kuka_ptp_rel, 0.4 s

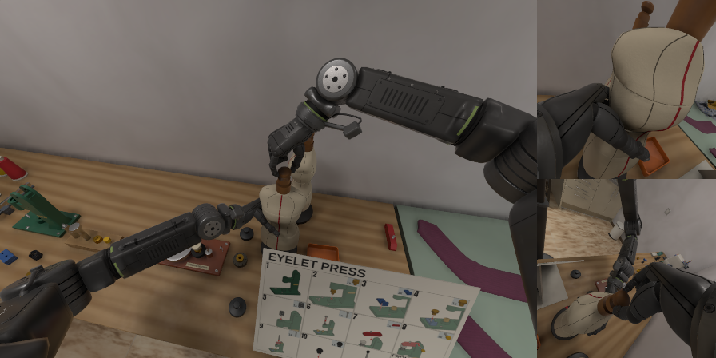R joints 96 27 -90 87 126 -71 -59, 482 0 370, 2 2 -100, -40 92 1, 14, tips 14 20 104, 14 55 105, 5 38 53, -9 36 47, -18 35 43. L joints 33 41 -61 103 66 -19 53, 483 1 184, -14 -87 -47, -99 16 0, 81, tips 12 10 103, 17 -87 105, 4 -90 106, -10 -90 102, -24 -88 86. Torso joints 809. Base. Camera 134 7 710, 69 5 -73, 8 -100 0

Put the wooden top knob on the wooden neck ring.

R: PTP_REL {A1 0.00, A2 0.04, A3 0.01, A4 0.05, A5 0.00, A6 0.01, A7 0.00}
R: GRIP(0.0)
R: SET_thumb({thumb_x 1.9, thumb_y -0.2, thumb_z 0.0})
L: PTP_REL {A1 0.68, A2 0.18, A3 -0.78, A4 -0.15, A5 1.50, A6 0.26, A7 -1.13}
